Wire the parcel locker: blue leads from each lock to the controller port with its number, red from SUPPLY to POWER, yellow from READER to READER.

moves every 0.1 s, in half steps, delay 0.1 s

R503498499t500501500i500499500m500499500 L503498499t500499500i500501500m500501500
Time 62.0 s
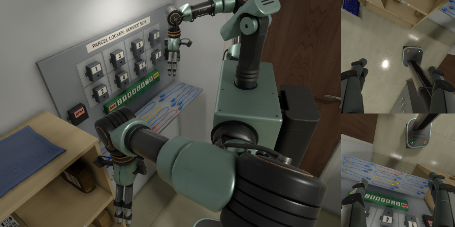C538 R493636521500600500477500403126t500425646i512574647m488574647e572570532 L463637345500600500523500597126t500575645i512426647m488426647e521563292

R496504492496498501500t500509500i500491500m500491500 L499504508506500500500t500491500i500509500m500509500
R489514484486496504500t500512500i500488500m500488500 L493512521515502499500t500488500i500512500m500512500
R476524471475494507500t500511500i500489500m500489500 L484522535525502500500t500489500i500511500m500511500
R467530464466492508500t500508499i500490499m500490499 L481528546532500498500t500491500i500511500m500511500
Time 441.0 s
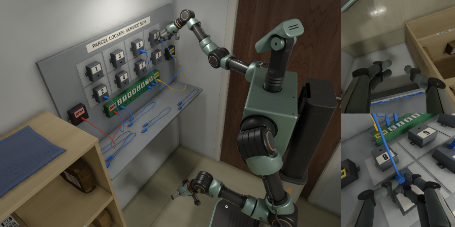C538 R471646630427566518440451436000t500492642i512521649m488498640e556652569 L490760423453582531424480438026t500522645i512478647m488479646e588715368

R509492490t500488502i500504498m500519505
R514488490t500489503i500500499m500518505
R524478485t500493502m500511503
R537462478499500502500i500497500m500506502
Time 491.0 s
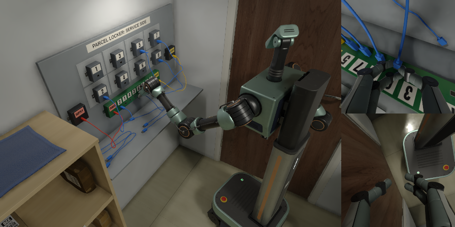C538 R647794553520597484419508442027t500477645i512522647m488521646e693725510 L435712578458566563447539424000t500509643i512485647m488504640e508717496

L486504510
L486504512
L483506513t500473483i500535481
L480506515t500471481i500532484
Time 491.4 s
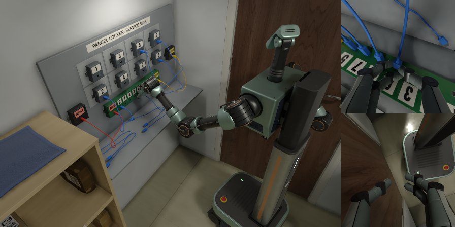C538 R647794553520597484419507442027t500477645i512522647m488521646e693725510 L434712579459566563447539425000t500508643i512485647m488504640e508716497

L480508517
hold
hold
hold
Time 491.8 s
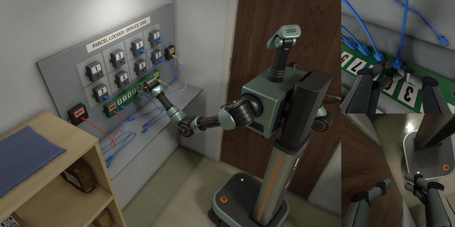C538 R648794553520597485419507442027t500477645i512522647m488521646e693725510 L434712579459566563447539425000t500508642i512484647m488504639e508715497

L480510517
L480512517
hold
L479512514
L479510514
L478508516
L480506517
L481508519
hold
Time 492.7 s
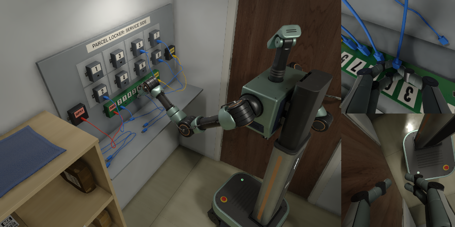C538 R647794553520597485419507442027t500477645i512522647m488521646e693725510 L434712579459566563447539424000t500507642i512484647m488504639e508715497

hold
L480510517
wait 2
L490504505
L499500497500500500500t500478487i500526489m500507496
L501498496t500492496i500509497m500503498
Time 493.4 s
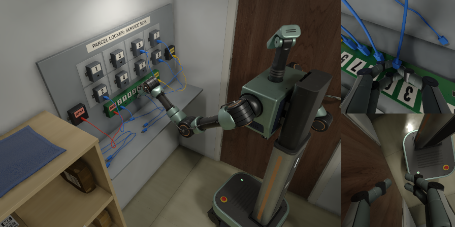C538 R647794553520597484419507442027t500477645i512522647m488521646e693725510 L434712579458565563447539425000t500507642i512484647m488504639e508716497

Lt500501500i500500499m500500499
Lt500502500i500499500m500498500
Lt500503500i500498500m500497500
Lt500504500i500497500m500496500
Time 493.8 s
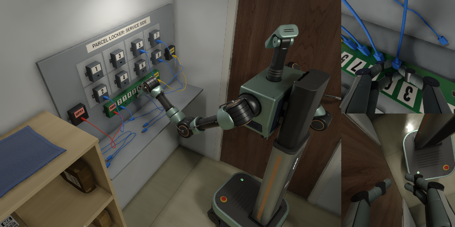C538 R647794554520597484419508442027t500477645i512522647m488521646e693725510 L434712579459566563447539425001t500510642i512481647m488502639e508716496

Lt500502500
hold
Li500500499m500498501
Lt500501500m500494502
L503498497500498500500t500504502i500502500m500489505
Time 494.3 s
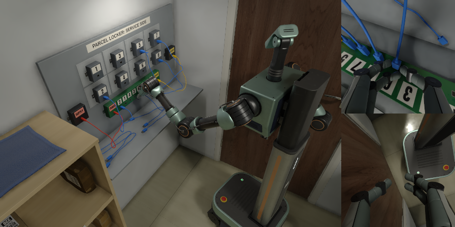C538 R647794553520597484419508442027t500477645i512522647m488521646e693725510 L434712579458566563447539424006t500512642i512479647m488499639e508716496

L508498496500492500500t500505502m500488505
L509498497501484498500m500489505
L514500496499474496500m500492503
L516500495499468496500m500497501
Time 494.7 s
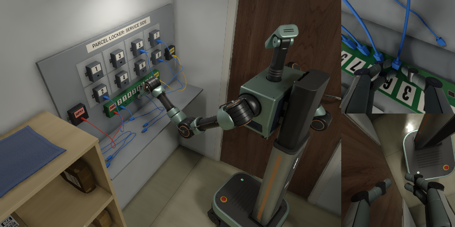C538 R647794553520597484419508442027t500477645i512522647m488521646e693725510 L435712578455566561452540422015t500516644i512480647m488488644e509717497

L518500495499466496500t500501500
L516500495499466496500t500502501m500499501
L516498495499464496500t500502501i500500499m500498501
L517498493499466496500t500502501m500497501
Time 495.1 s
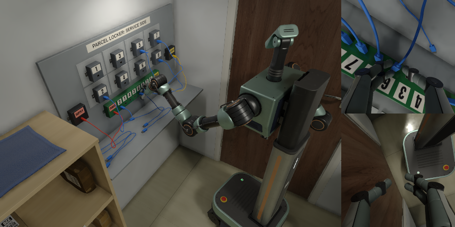C538 R647794553520597484419508442027t500477645i512522647m488521646e693725510 L438713577445568549473541413018t500517644i512481647m488485645e516719503

L515498494501472498500
L512498495501480498500t500501500
L507498498501488498500t500501500
L503498499
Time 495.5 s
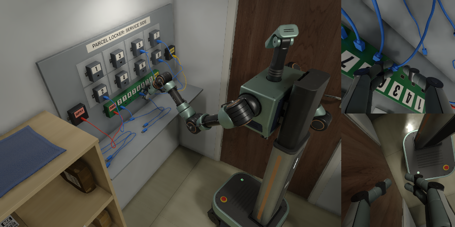C538 R647794553520597484419508442027t500477645i512522647m488521646e693725510 L441713576438569537492541409021t500519645i512481646m488482646e521720508

hold
Lt500496500i500504500m500503500
L501498498m500504500
Lt500495500i500504500
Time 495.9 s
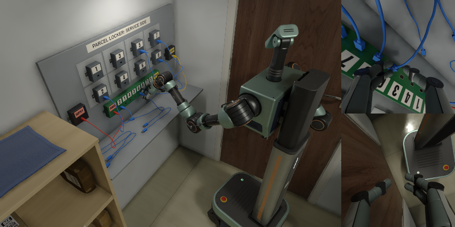C538 R647794553520597484419508442027t500477645i512522647m488521646e693725510 L441713576437569536494541409019t500518645i512482646m488483646e521719508

Lt500495500i500504500m500504500
Lt500496500i500504500m500504500
Lt500495500i500504500m500505500
Lt500495500i500505500m500505500
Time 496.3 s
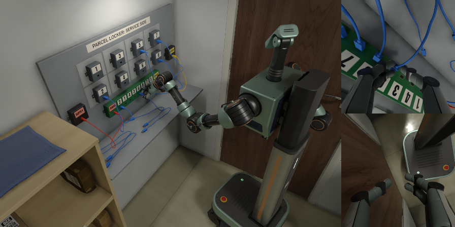C538 R647794553520597484419508442027t500477645i512522647m488521646e693725510 L441713576437569536494541409009t500513645i512487646m488486647e521719508

Li500505500m500505500
Lt500495500i500505500m500506500
Lt500500499i500501500m500507499
Lm500508499
Lt500500499i500500499m500508498
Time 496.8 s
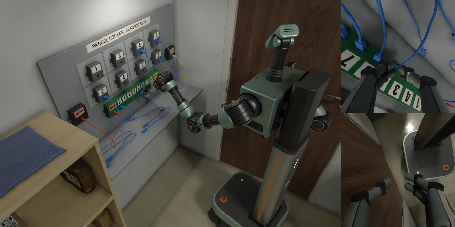C538 R647794553520597484419507442027t500477645i512522647m488521646e693725510 L441713576437569536494541409004t500511646i512490647m488489648e521719508

L501502498498500499500m500508499
Lt500500501m500509499
hold
Lt500493497i500505498m500509496
Lt500479488i500516493m500519489
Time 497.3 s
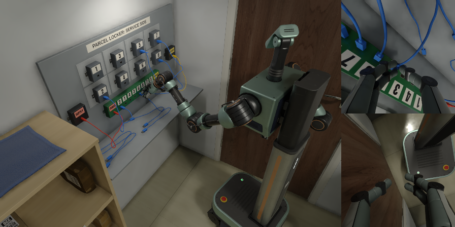C538 R647794553520597484419507442027t500477645i512522647m488521646e693725510 L441712576437569536493541409002t500511646i512490646m488493649e521719509

Lt500468479i500525487m500528483
Lt500470479i500528485m500527483
Lm500524485
Lm500521486
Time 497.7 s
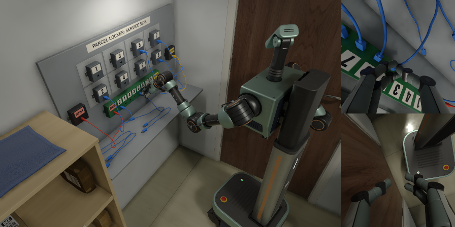C538 R647794554520597484419507442027t500477645i512522647m488521646e693725510 L441712576437569536493541409000t500504643i512491646m488502644e521719509

hold
hold
L494502500i500529484
L489504503
L486502504
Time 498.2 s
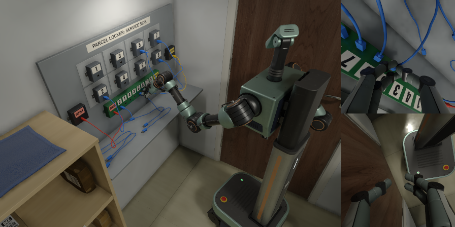C538 R647794553520597484419507442027t500477645i512522647m488521646e693725510 L441713576438570536493541409000t500504643i512490646m488503644e521719509

L485502506
L484500505
L483496507
L480496508
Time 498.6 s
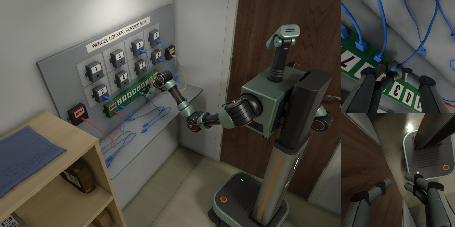C538 R647794553520597484419507442027t500477645i512522647m488521646e693725510 L441713576438570535493540409000t500504643i512491646m488504644e521718509

L476498509
L475500511
L474502510
L475506511
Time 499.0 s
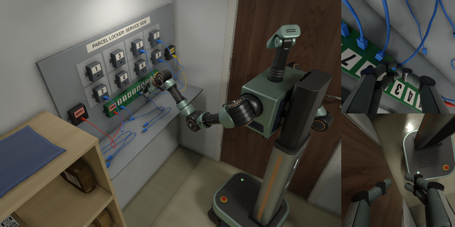C538 R647794553520597484419507442027t500477645i512522647m488521646e693725510 L440712577438570535494540409000t500504643i512490647m488504644e520717510

hold
hold
hold
hold
L489502503t500476483i500526486m500516489
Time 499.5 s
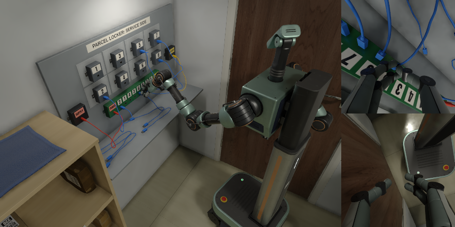C538 R648794553520597484419507442027t500477645i512522647m488521646e693725510 L440711577438570535494540409000t500504643i512490647m488504644e519716510

L499500497500500500500t500491494i500512493m500500497
L502498494t500511501i500495498m500482502
Lt500519503i500488500m500479503
L504498495i500487501m500480503
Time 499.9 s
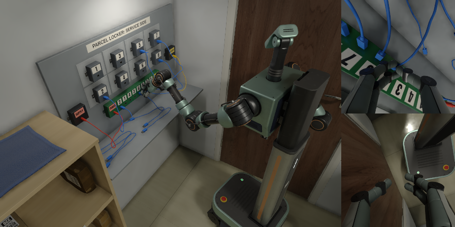C538 R647794554520597484419508442027t500477645i512522647m488521646e693725510 L439712577439571535494540409000t500506641i512489645m488496644e520717510

L506494496t500514503i500487502
L508492494t500505501i500495501
L509490490i500499500m500497500
L514482475i500502500
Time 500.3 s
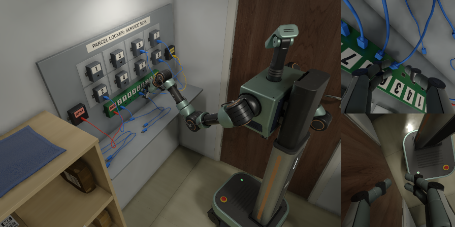C538 R647794553520597484419508442027t500477645i512522647m488521646e693725510 L440711576438570535494540409028t500523645i512477647m488479647e520718509

L521472454
L525474428500498500500
L525484409499496502500
L518506407503492505500
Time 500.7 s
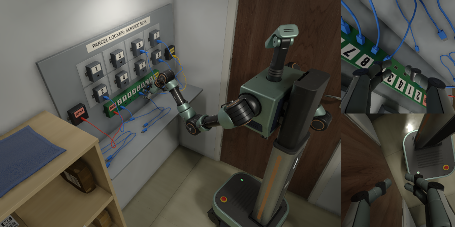C538 R647794554520597484419507442027t500477645i512522647m488521646e693725510 L445707565438570535494540409027t500523646i512478647m488479647e520721506

L501532420504488506500
L473558453502488494500
L448572485499490485500
L432578509497490484500
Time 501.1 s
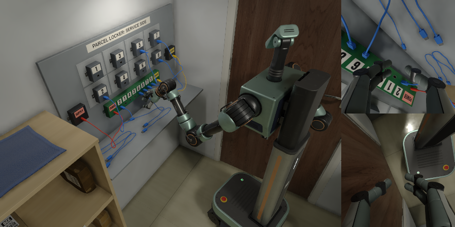C538 R647794553520597484419507442027t500477645i512522647m488521646e693725510 L442715552436570531501542409027t500523646i512479647m488479647e519729492

L432574520496490494500
L439574526490492505500
L448570531486494512500
L460560531485496514500
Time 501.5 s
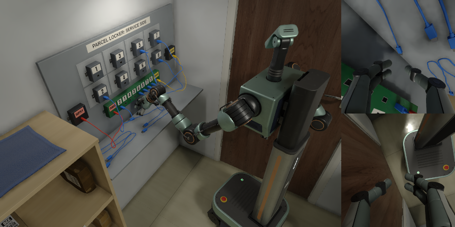C538 R647794553520597484419508442027t500477645i512522647m488521646e693725510 L429731556436574523508537407027t500523646i512479647m488479647e516726493

L470552528486498512500
L481538521489502509500
L485528514491502508500
L491516508
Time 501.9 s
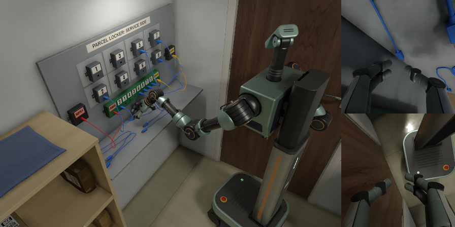C538 R647794554520597484419508442027t500477645i512522647m488521646e693725510 L422741561431571516507528404027t500523646i512479647m488479647e517724499

L494510504
hold
hold
hold
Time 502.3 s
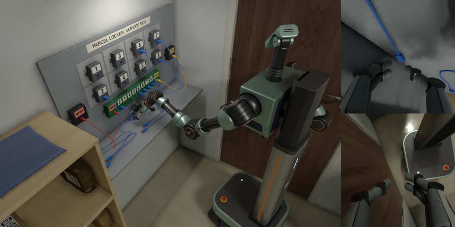C538 R647794553520597484419508442027t500477645i512522647m488521646e693725510 L421743562430570515506527404027t500523646i512479647m488479647e517723500

L503498499
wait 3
L494506500t500501500i500498500m500498500
L487516502499498502500
L482520503
L485522501500498500500t500499500i500501500m500501500
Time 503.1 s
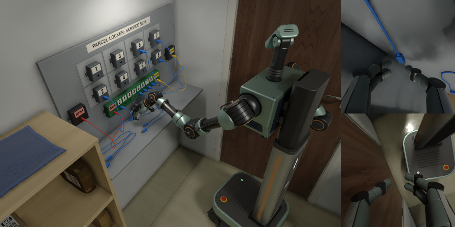C538 R647794553520597484419508442027t500477645i512522647m488521646e693725510 L419745562430569515507527404029t500524646i512478647m488477647e517722500

L490522499t500499500
L496522499t500496500i500504500m500504500
L501516498t500491497i500507498m500507498
L502514501t500480492i500516494m500515495
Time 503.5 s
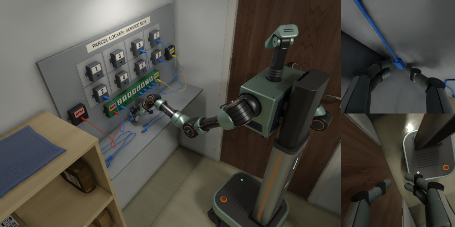C538 R647794553520597484419508442027t500477645i512522647m488521646e693725510 L417750563429569514507527404026t500522645i512479647m488478647e516721501

Lt500473487i500522491m500521491
Lt500484493i500515495m500514495
Lt500493498i500510498m500503500
Lt500495499i500511497m500496503
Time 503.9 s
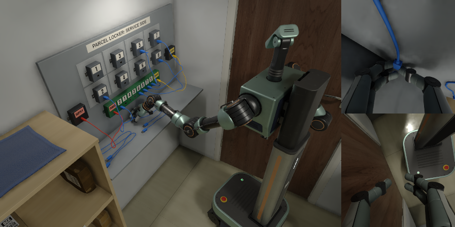C538 R647794553520597484419508442027t500477645i512522647m488521646e693725510 L417751563429569514507527404002t500510641i512484644m488496640e516721501

L503506499t500485492i500520492m500503499
L503504499t500475485i500526488m500513494
L503496499t500475484m500514493
L503484499t500475485i500529487m500511495
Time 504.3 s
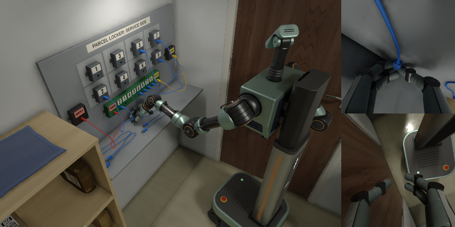C538 R647794553520597484419508442027t500477645i512522647m488521646e693725510 L417751563429569514507528404001t500509642i512485645m488498640e516721501

L505470497i500531485
L508460494t500481490i500528488m500505498
L508472494t500487494i500525490m500501500
Lt500492497i500520492m500497502
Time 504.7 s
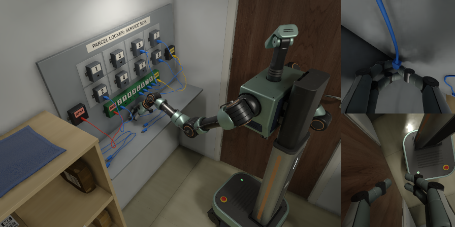C538 R647794554520597484419508442027t500477645i512522647m488521646e693725510 L418746563430569514507527404000t500507641i512483646m488502639e516721501

Lt500493497i500518493m500495502
Lt500492497m500496502
L503494497t500490496i500518493m500499501
L517484480500504500500
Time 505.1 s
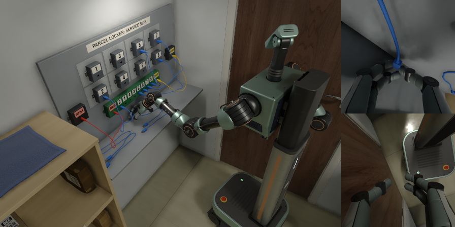C538 R647794553520597484419508442027t500477645i512522647m488521646e693725510 L418745562430570514507527404001t500510643i512484646m488498641e516721501

L535474465501508498500
L551456453503514499500
L561436448503520499500t500485493i500521492m500504499
L565426456503526499500t500482491i500524490m500506497
